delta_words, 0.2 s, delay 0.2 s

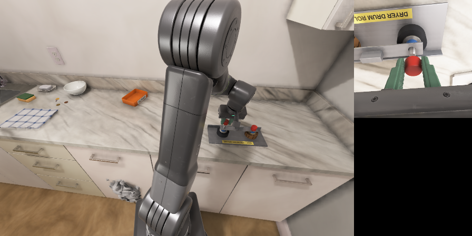R 246 492 533, 2 94 33, -100 0 8, 27. Base. Camera 600, 0 66 75, 100 0 0

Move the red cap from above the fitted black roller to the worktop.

R left 29 up 1 away 1 tipnear 1 close 27 B500500500
